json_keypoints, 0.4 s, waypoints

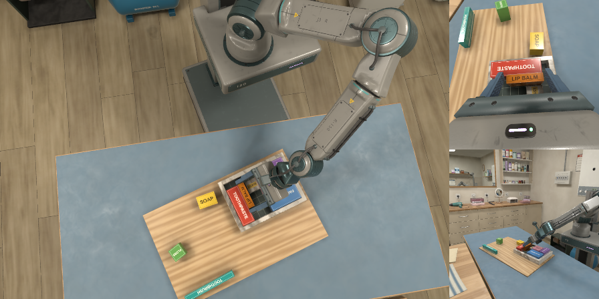R 519 -188 76, 6 -72 -69, -100 -8 0, 84. Base. Camera 564 -270 1105, -19 7 -98, 36 93 -1
{"arm": {"points": [512.0, -101.9, 158.8, 570.5, -183.9, 75.5, 467.2, -192.4, 75.8]}, "base": [0.0, 0.0, 0.000]}

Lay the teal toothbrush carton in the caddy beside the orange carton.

{"arm": {"points": [549.7, -136.5, 215.7, 608.3, -218.5, 132.4, 505.0, -227.2, 132.7]}, "base": [0.1, 0.0, 0.001]}
